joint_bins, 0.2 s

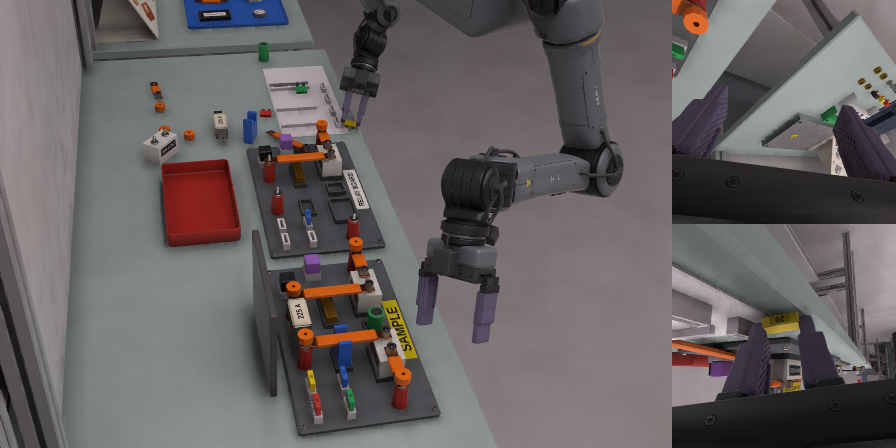R joints -9 68 -112 85 63 18 32, 13 -373 23, 52 53 -67, -79 59 -15, 28. L joints -18 15 20 126 17 -89 -16, 363 505 237, 31 41 -86, -26 90 34, 94. Torso joints 627. Base. Camera 970 1166 1098, -41 -68 -61, -87 49 5

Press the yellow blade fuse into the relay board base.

129 134 127 137 127 128 124 0 128 128 128 128 128 128 128 255 128 128 128 128
